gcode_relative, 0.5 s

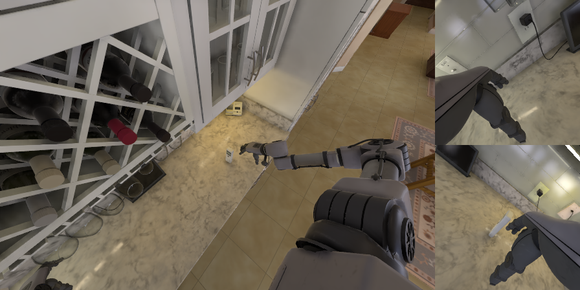R 327 -485 169, 1 1 -100, 100 0 1, 96, tips 15 -9 124, 26 102 126, 5 103 125, -16 102 122, -39 99 105. L 592 425 173, 0 0 -100, -100 0 0, 96, tips 15 12 123, 26 -105 124, 5 -106 125, -16 -106 122, -40 -102 103. Base. Camera 205 -54 926, 35 -42 -84, -76 -65 0

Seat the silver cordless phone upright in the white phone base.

T1 G91 G1 X-3.9 Y-52.4 Z-15.0 A1.3 B-2.8 C0.4 S63.9
T1 M100 (thumb) 0.2 13.4 0.3
T1 M100 (index) -0.4 -10.9 0.2
T1 M100 (middle) 0.0 -12.2 0.0
T1 M100 (ring) 0.3 -11.8 0.0
T1 M100 (little) 2.9 -11.5 3.1
